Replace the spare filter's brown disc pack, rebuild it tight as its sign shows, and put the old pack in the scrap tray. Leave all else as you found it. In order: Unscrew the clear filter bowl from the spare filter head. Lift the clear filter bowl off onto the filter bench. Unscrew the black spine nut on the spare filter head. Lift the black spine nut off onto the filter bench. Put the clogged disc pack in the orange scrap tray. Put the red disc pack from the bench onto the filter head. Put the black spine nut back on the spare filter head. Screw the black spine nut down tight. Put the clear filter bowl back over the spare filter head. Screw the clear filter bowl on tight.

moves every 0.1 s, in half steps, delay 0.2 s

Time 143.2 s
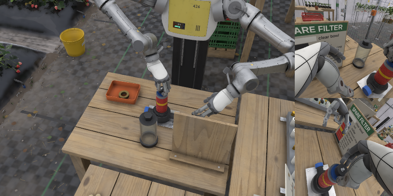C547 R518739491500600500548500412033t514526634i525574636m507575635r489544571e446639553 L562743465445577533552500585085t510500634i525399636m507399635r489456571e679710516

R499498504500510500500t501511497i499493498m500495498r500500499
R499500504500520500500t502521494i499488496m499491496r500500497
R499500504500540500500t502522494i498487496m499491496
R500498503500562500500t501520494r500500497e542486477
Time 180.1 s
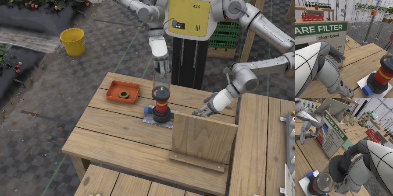C547 R518713492501600500514500401073t511505634i526595636m507594635r489547560e443635559 L562743465445577533552500585085t510500634i525399636m507399635r489456571e679710516

R499576504t501523499i498488500m500490499e505538468
R499556504t501528497i498486499m500488498e504530475
R499536504t501530497i498485499m500487498
R499524504t501529497
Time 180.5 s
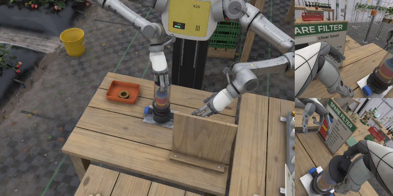C547 R518731492501600500514500401073t511505634i526595636m507594635r489547560e444643553 L562743465445577533552500585085t510500634i525399636m507399635r489456571e679710516

R500518503t501527498i498486500m500488498
R499508502500510500500t501525498i499487500m500489498
R502500504501522498500t501524499i500488500
R505500504502542501500t501522499i499488500
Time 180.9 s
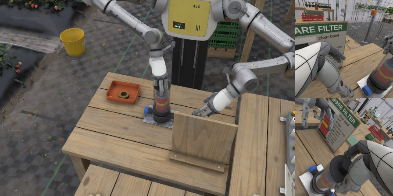C547 R518735491501600500511500401073t511505634i525595635m506594635r489547560e444645551 L561743465445577533552500585085t510500634i525399636m507399635r489456571e679710516

R505500504502562501500t501521499m500490499
R503500503502580501500t501521499i499489500e572490455
R503500503502594501500t501522499
R504500501502600501500t501522499
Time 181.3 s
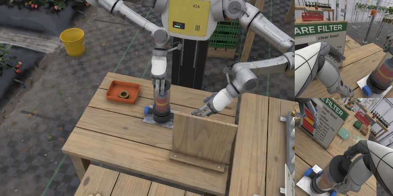C547 R518735492501600500468500405073t511505634i526595635m506594635r489547560e454643544 L561743465445577533552500585085t510500634i525399636m507399635r489456571e679710516

R504500501502602501500t501522499
R503500500502602501500t501521499e579522456
R503500500502602501500t501521499
R503500500502602501500t501521499
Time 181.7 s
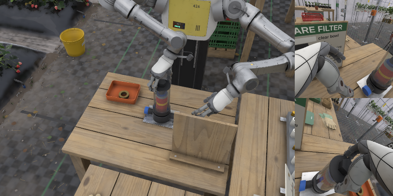C547 R518735492501600500411500454073t511505634i526595635m506594635r489547560e471645534 L562743465445577533552500585085t510500634i525399636m507399635r489456571e679710516

R501500498501602498500t501521499e543536473
R500500497501602498500t501521499e539522480
R500500497500602500500t501521499
R500500497500602500500t501520499
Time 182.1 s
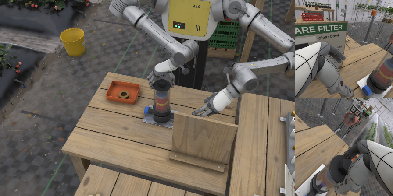C547 R518735492500600500404500529073t511505634i526595635m506594635r489547560e481651529 L562743465445577533552500585085t510500634i525399636m507399635r489456571e679710516

R497498497500602497500t501520499i499489500
R496498499500602497500t501519500
R496500499498602499500t501518500m501490499
R496498499498602499500t501518500i499489500
